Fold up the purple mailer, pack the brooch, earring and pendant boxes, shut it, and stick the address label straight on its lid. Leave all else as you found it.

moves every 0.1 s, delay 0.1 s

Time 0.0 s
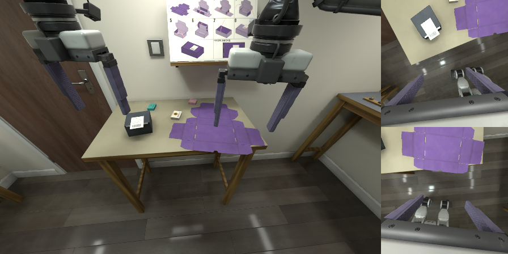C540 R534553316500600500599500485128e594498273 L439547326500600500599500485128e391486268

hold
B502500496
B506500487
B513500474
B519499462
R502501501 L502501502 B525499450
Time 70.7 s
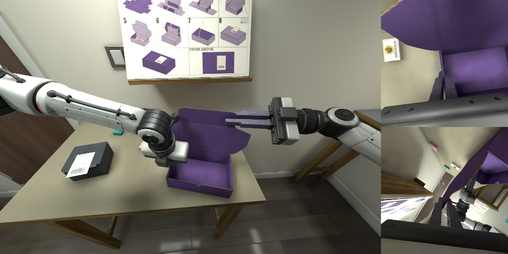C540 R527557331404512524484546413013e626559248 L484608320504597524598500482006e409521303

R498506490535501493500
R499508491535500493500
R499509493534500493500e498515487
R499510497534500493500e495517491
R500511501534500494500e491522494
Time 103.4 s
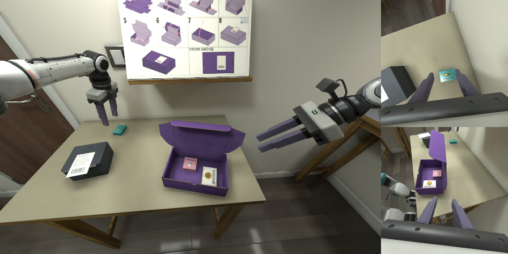C540 R557578324435575514531509595045e623563252 L402594376479598502508500600065e403524301

L510521500
hold
hold
hold
L500500500500500500516
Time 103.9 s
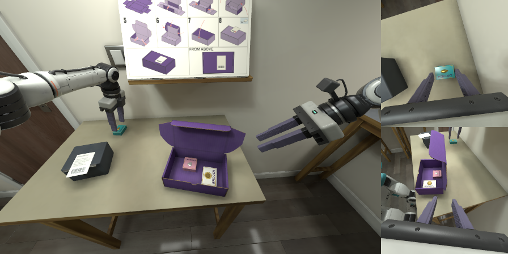C540 R557578324435575514531509595045e623563252 L407603377479598501506500600065e405528303

hold
hold
hold
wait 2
L500503500
L498510500
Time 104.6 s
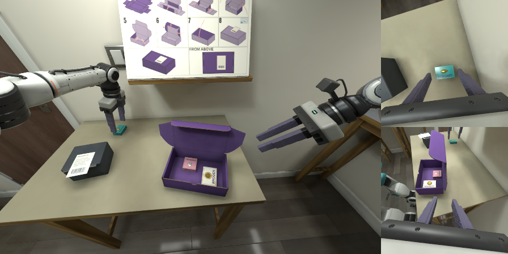C540 R557578324435575514531509595045e623563252 L407603377479598501506500600081e405528303

L497517500500501500500
L496520500
L496517500
L498509500
hold
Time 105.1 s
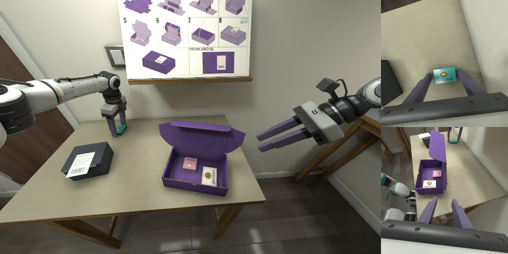C540 R557578324435575514531509595045e623563252 L405611377479598501506500600081e405532303

hold
L500500500500500500479
hold
hold
hold
hold
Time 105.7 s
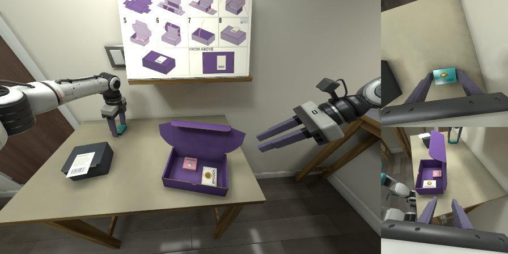C540 R557578324435575514531509595045e623563252 L405612377479598501506500600065e405533304

hold
hold
L500500500500500500496
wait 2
L501487500
L501474500
L497465501e500483498
L491462500500501500500e498481497
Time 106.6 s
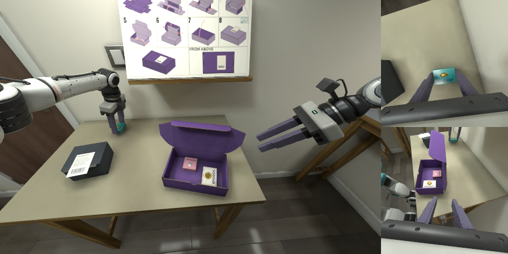C540 R557578324435575514531509595045e623563252 L405606377479598502507500600062e405530303

L487461492500503500500e487480491
L485464481500506500500e474479482
L488469467500510500500
L494476456499513500500
L509484454499517500500
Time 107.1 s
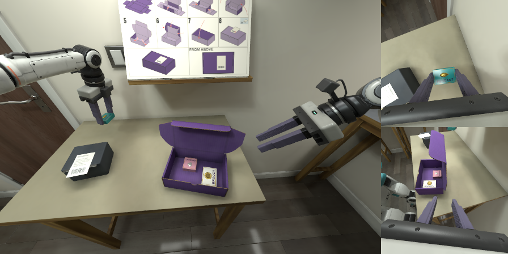C540 R557578324435575514531509595045e623563252 L399587369479598504516499599062e393520294

L525490458499521500500
L538495463499522500500
L545499468498522500500
L548502472498522500500e500495498
L551503475499522499500e505493503
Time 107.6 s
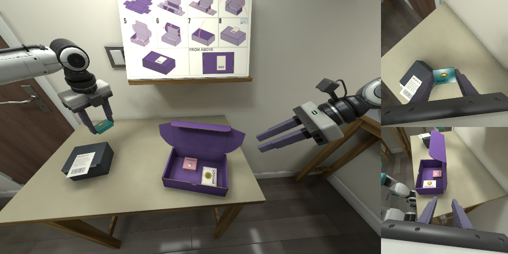C540 R557578324435575514531509595045e623563252 L413582348481598512551500586062e380519281

L552504476499522499500e508496508
L552505477499522499500e511495511
L552506478499522499500e515493514
L552505478500521500500e518493516
L551505478500521500500e520493517
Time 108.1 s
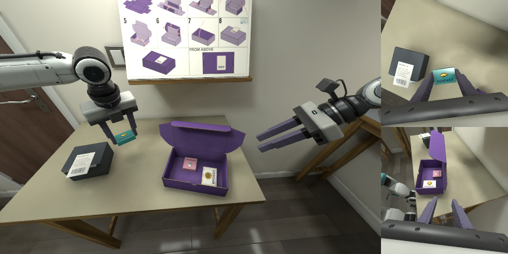C540 R557578324435575514531509595045e623563252 L441584335488598517582500557062e385515285

L551505478499521499500e524493518
L550505479499520499500e526492518
L549505479500520499500
L547505479500519499500
L545505480499519499500
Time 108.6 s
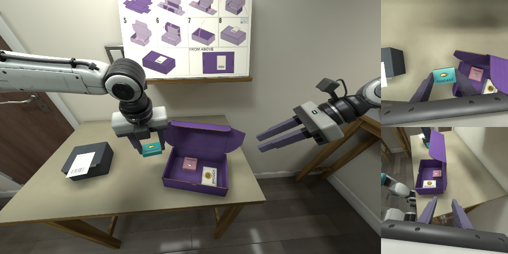C540 R557578324435575514531509595045e623563252 L469586323495598521598500522062e399511295

L544505482499518500500
L541506483500517500500e533495513
L535510485500514499500
L526513488500511499500
L514510494500506499500
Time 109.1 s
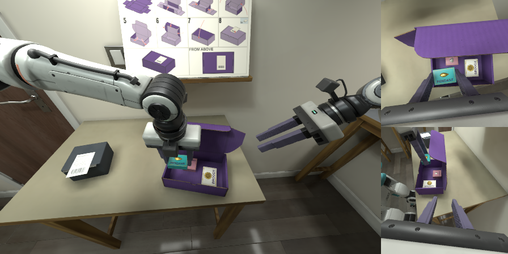C540 R557578324435575514531509595045e622563252 L491590313501598521599501489062e417510303

L505503498
hold
hold
L499514500
L499528500
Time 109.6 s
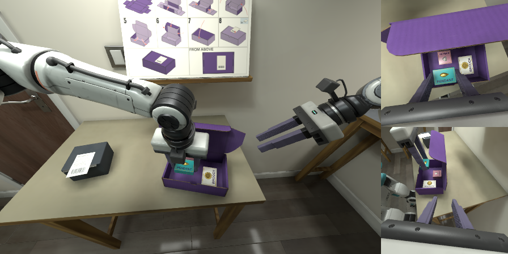C540 R557578324435575514531509595045e623563252 L495593311504598521599500484062e420511305

L499533500
L500531500
L500526500
L500519500e504508503
L500510500e503502501
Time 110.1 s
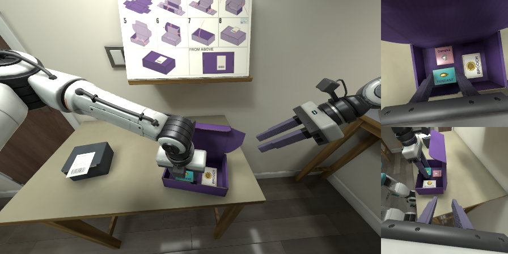C540 R557578324435575514531509595045e623563252 L495609311503598520599500484062e422520308

hold
hold
hold
L500500500500500500515
hold
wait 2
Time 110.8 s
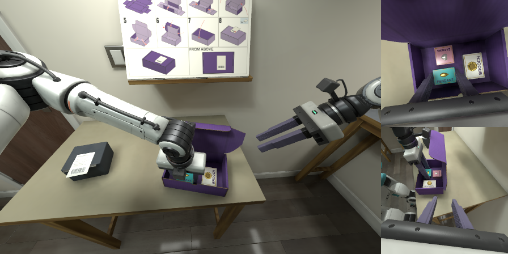C540 R557578324435575514531509595045e623563252 L495611311503598521599500484062e423520308

hold
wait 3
L500497500
L500484500
L500471500
L500465500
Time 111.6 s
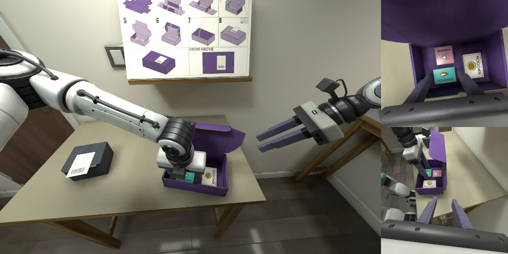C540 R557578324435575514531509595045e623563252 L495608311503598521599500484077e422519307

L499465501500501500500
L493468505503507499500
L486472510506514497500
L478480515509522494500e448500478
L472486518511529493500
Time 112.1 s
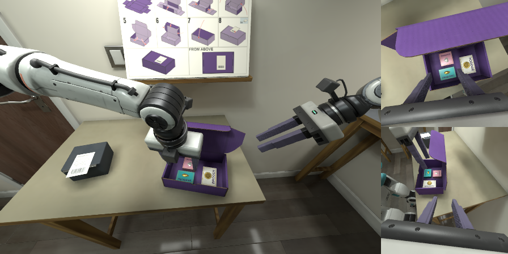C540 R557578324435575514531509595045e622563252 L492590313508597525596499474077e413512302

L470489519512531493500
L470490519513531493500
L471491518513530493500
L472491516512529493500
L474492516511528494500
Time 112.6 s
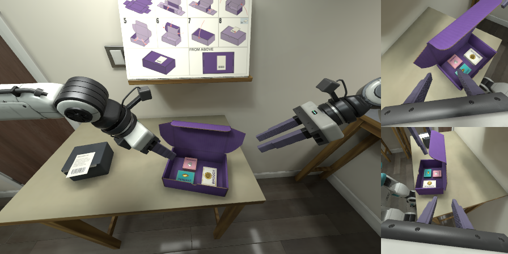C540 R557578324435575514531509595045e623563252 L477584323538586532567498426077e379524280

L476492516511527494500
L478493518511527494500
L482494522512527494500
L486495523511525494500
L493497514507515496500
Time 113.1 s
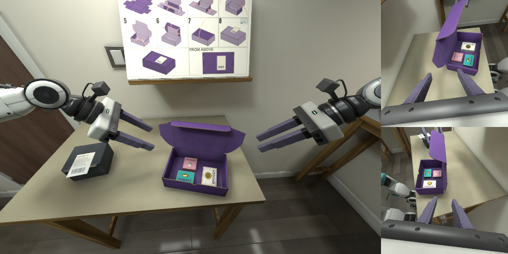C540 R557578324435575514531509595045e623563252 L464580333563574522522510403077e368533265

hold
hold
L500500500
hold
R501500501 L501500502 B499500501
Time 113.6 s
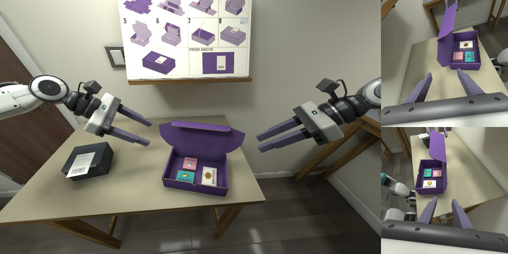C540 R557578324435575514531509595045e623563252 L462579337569570518510516402077e369533266

R502500502 L502500503 B497500502
R502500504 L502500504500501500500 B496500503
R502500505500501500500 L503500506 B494500504
R503500507 L504500509 B492500506
R505500507500501500500 L505500510500501500500 B491500507
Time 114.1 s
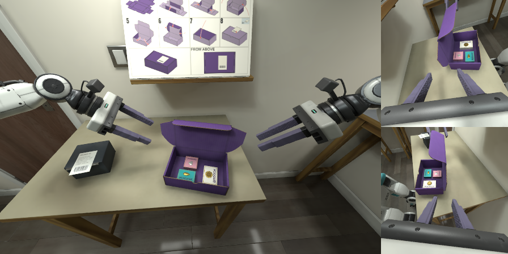C540 R558578326435575515531509594045e622563252 L463579339569570518509516402077e370533268

R506499508 L506500511 B490500508
R507500509500501500500 L508500513500501500500 B488500509
R508500509500502500500 L509499514500501500500 B487500510
R509500509 L509499515500502500500 B486500511
R510500511500502500500 L510501517501502500500 B485500511
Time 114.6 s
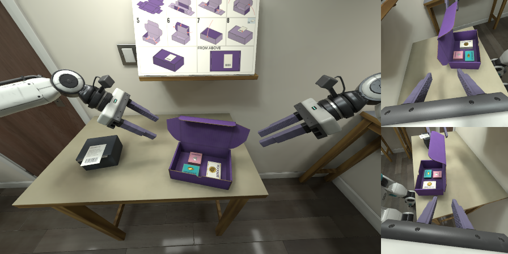C540 R561578330435574516533509594045e621563255 L467579345569570516507515401077e374532275

R510500511500503500500 L512501518501502500500e513495517 B484500511
R511500510 L513499517500502500500 B484499512
R512500510501502499500 L513499518500502500500 B484499513
R512500511501503499500 L514500518500502500500 B484500512
R512500510500503500500 L514500518500502500500 B484500512
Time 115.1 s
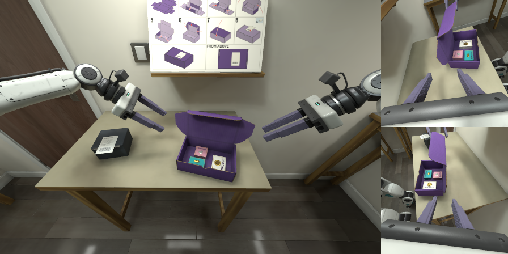C540 R567578336436575518537509592045e620561257 L473578355570570513503515401077e382530286

R512500509 L514500517500502500500 B484500512
R512500509500502500500 L514500517501502500500 B485500512
R512500509500503500500 L514500516501502500500 B486500511
R512500508500503500500 L513501515500502500500 B486500510
R512501507500502500500 L514500514500502500500 B487500510
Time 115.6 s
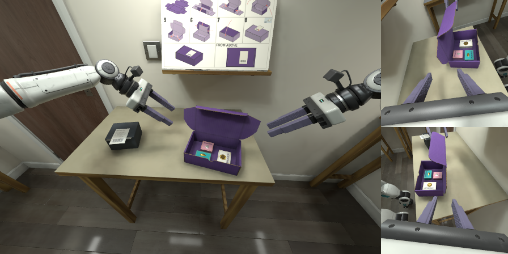C540 R574578341437574521541509591045e620560259 L481578364570570510498516401077e392531295

R512500505500502500500 L513500512 B488500509
R510500505500502500500 L512500511500501500500 B490500508
R509500504500502499500 L511500510500502500500e515498508 B491500507
R508500503500502499500 L510500508 B492500506
R508500502500502500500 L508500506501501500500 B494500504
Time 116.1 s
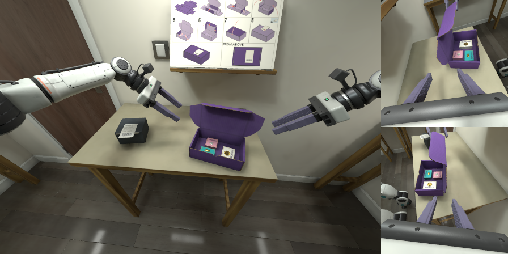C540 R580578344438575523545509589045e619558260 L488579371571570507494515401077e402532302

R507500501 L507500504 B496500503
R505500500500501500500 L506500504500501500500 B498500502
R503500499 L504500502
R502500499 L503500500
R502501499500501500500 L503500500
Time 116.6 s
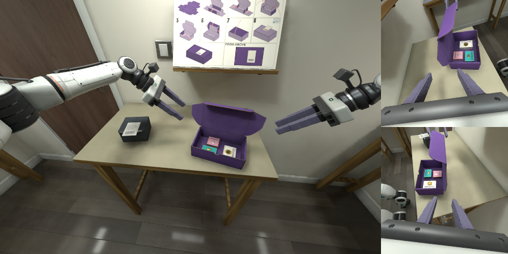C540 R583578344438575525547509588045e620558259 L491579373571570506493516402077e406532304

hold
R500500499 L500500500
hold
hold
hold
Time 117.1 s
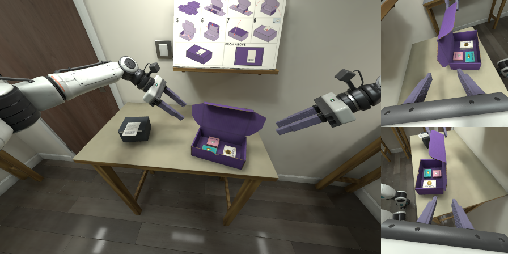C540 R583578344439575526547509588045e621558258 L492579373571570506493516402077e406532304

R489504505500500500489 L509503500498499501465
R478507510499499500500 L519507500497499501500
R474509512 L523509500496499501500
R474508512499499500500 L522508501496498501500
R474508511 L522507500496498501500
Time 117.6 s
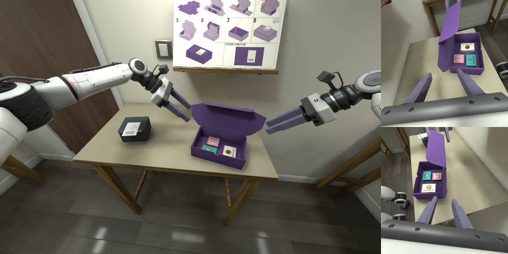C540 R574581348438575524546510588039e617559262 L500582373570572504494511401069e412533306

R476508511500499500500 L521508500496498501500
R485506507 L513505500498499501500
hold
hold
L499499500500500500500
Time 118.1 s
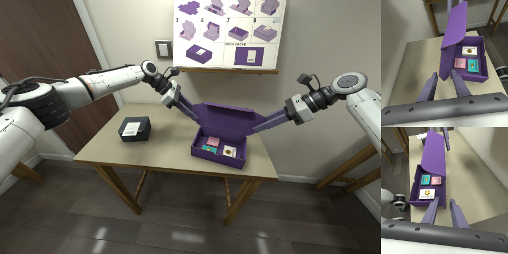C540 R566584352438575523545510589034e613561267 L507584373569573502496506400042e419534309

L500500501
hold
R500500500500500501466 L500500500500500500460
L500500500500500500460
R500500500 L500500500500500500460
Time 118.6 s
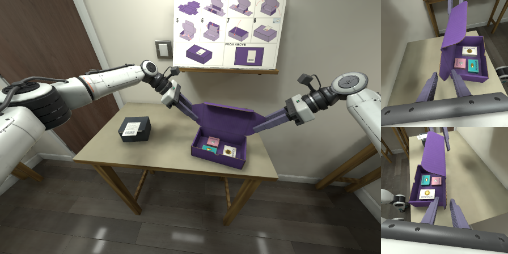C540 R566584352437575523545511589034e613561266 L507584373569573502496506400042e419534309

hold
L500500500500500500476
hold
R500500498500500500500 L500500499
R498500493507500498500 L498500491e486494496
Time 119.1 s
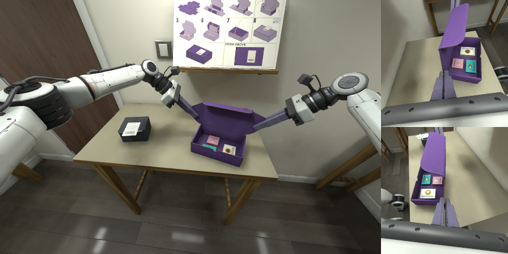C540 R566584352438575524545508589004e613561266 L506584373568573500496504400002e420533309

R496500488513502495500 L496500483503498499500e472494491
R494500487509513497500 L497501484503488499500e464492487
R494501492503525501500 L499501490501478499500e467483485
R493501494501530502500 L501501492500473499500
R494501495500530502500 L503501492499473499500
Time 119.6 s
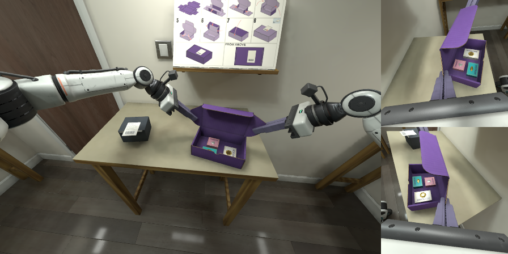C540 R564584347452573549567494574001e621567252 L505584367567572518519506402001e407528304

R494500496500526502500 L504501493499477499500
R495500497500521502500 L504500495499480499500e514456494
R495501498500519502500 L504500496498482500500
R495501499500519501500 L503500496498484500500e522466496
R495501499500518501500 L503502495498484500500e515486500
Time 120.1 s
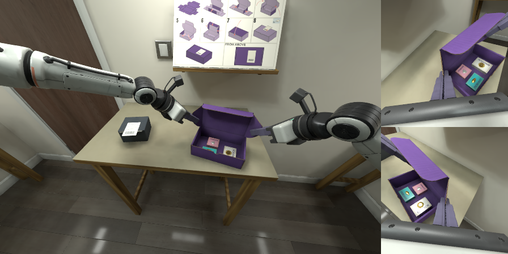C540 R561584345477571567593496537001e622569248 L506584364557570543557504418001e408508299

R495500500500517501500 L503501496499484499500e506504504
R495501500500519501500 L504501496499482499500e503515508
R493501500500525502500 L505501497498478499500e513513511
R492501501501529502500 L506500497499474498500
R492501502501530502500 L507500497499473498500
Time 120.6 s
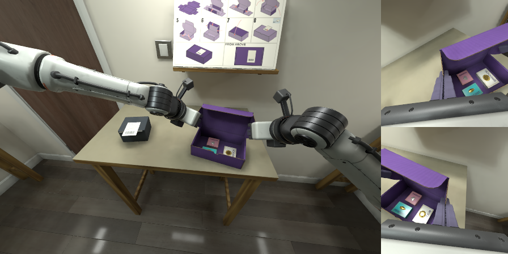C540 R558584344505570571600498495001e612574259 L508584362539570560583502445001e414509302

R494502500503524501500 L505502496502478498500
R496503497509512498500 L501503495508489496500e515504505
R497505494514503495500 L498505494513498495500
R498507492518499494500 L496507493517501494500
R498508493520499493500 L497508493519501494500
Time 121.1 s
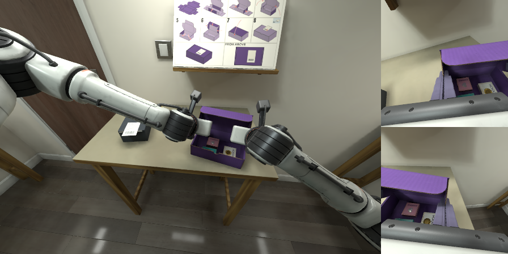C540 R556586343527557577594500467001e600579267 L510586359526557578595500468001e425512306

R498509493520500492500e510511479 L497509493520500494500e507531508
R498509494520500493500e508510481 L498509494520500493500e509537508
R499509494520500493500e505511482 L499508495519500493500e504548506
R499507495515500495500 L499506496515500495500e501544503
R499503498508500497500e501504495 L500503498507500498500e499523500
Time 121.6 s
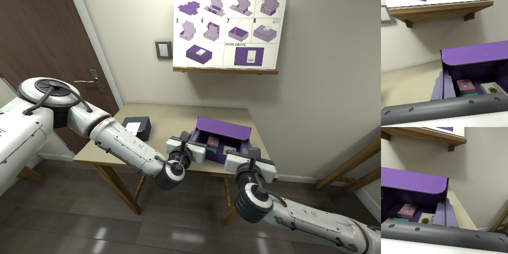C540 R554590339532521592595500467001e604585256 L508591355532521592595499467001e427532311

R500501500
R500500500500500500500 L500499500
hold
R500500500500500500540
R500500500500500500540
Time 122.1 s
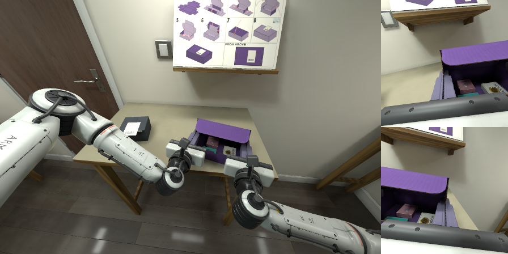C540 R554591339532518593595500468001e604586255 L508591355532517593595500467001e426538311

R500500500500500500540
R500500500500500500540
R500500500501500500540
hold
hold
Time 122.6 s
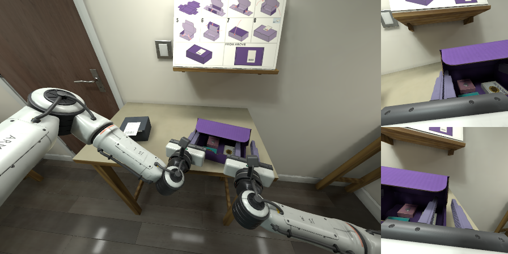C540 R554591339532517593595500468041e605586255 L508591355532518593594500467001e426538311

hold
hold
hold
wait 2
R500500501500493500500
R500500500499478500500
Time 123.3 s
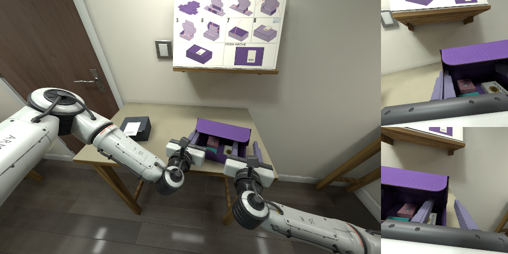C540 R554591339532517593595500468060e605586255 L508591355532518593594500467001e426538311

R500501494496468500500
R501499481488469500500
R503497473481476500500
R507496477478485499500 L500500500
R510496484477492499500
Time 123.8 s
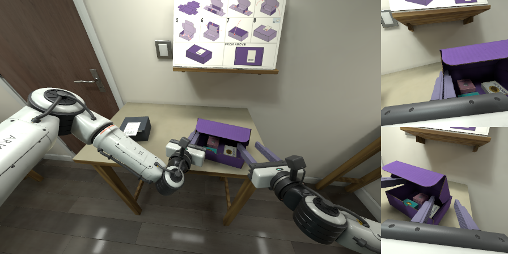C540 R555591333488533594599500513060e630562235 L508591355532518593594500467001e426538311

R511495488477495497500
R511492490478494492500
R511488492479491488500
R509486493478488485500e495478527
R508483497477483481500e490478539
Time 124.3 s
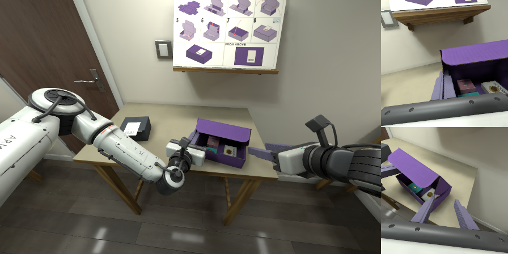C540 R561586326483569571596496527060e634545235 L508591355532518593595500467001e426538311

R505480501476478479500
R499482504475474483500
R494485506474471487500
R490490508473471492500
R485493511473472496500
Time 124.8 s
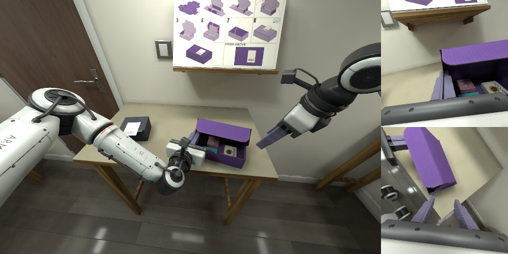C540 R563576327488596526572490569060e623534260 L508591355532518593595500467001e426538311

R480496513476475498500e448482547
R475497514480479499500e444474539
R471498515486485499500e445476530
R467502516494493499500e453485522
R470508514e468493513
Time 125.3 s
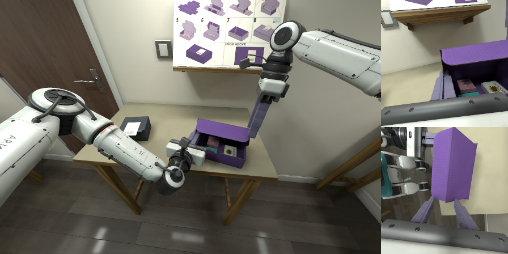C540 R550573334491597479536523591060e594523284 L508591355532518593595500467001e426538311

R477515511502500499500e481503508
R487517509e490508505
R496515509502500500500e496506502
R502513510501501500500
R504511510497501501500
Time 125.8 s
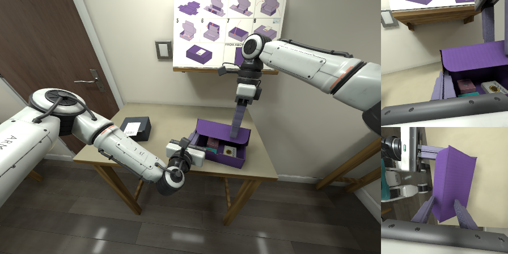C540 R540580339493598479534522591060e583523289 L508591355532518593595500468001e426538311

R503508507496500502500
hold
R501501501
hold
hold
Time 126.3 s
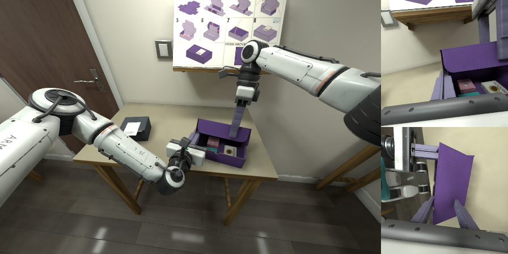C540 R541583342491597476534526590060e578526291 L508591355532518593595500468001e427538311

hold
L500499500501500499540
L500499500501500499540
L500500500500500499540
L500500500500500500540
L500500499500500500540
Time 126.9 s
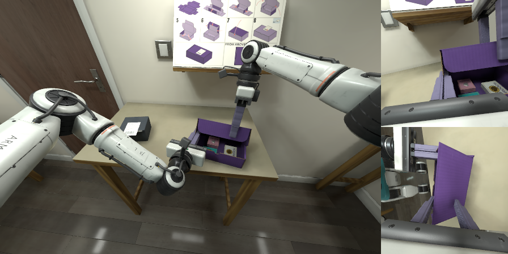C540 R541583343491597476534526590060e578526291 L508591355532518593595500468002e427538311

L500500499500500500536
hold
hold
hold
hold
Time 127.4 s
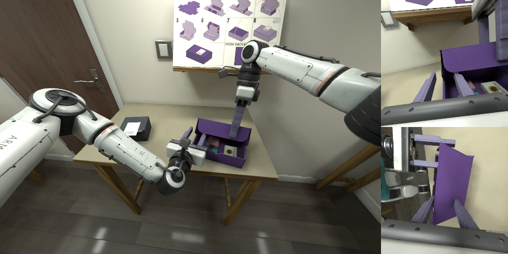C540 R541583343491597476534526590060e578526291 L508591355532518593595500468060e427538311

hold
hold
L500501501500509500500e478501495
L501501500500524499500
L496500494499533500500e428488475
L489499484496533503500e424492464
